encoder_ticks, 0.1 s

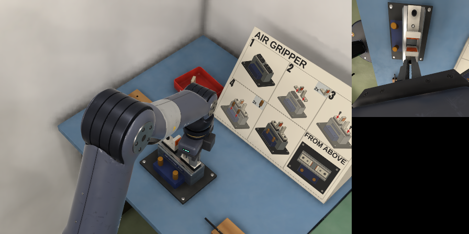R joints -2 37 85 0 59 85, 523 18 901, -1 -1 -100, 99 13 -1, 9. Torso joints 462. Base. Camera -84 -328 1915, 53 35 -77, 56 -83 1
2021,2467,3013,2045,2719,3014,9,462,0,0,2048

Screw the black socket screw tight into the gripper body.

2022,2467,3012,2045,2720,3333,0,462,0,0,2048
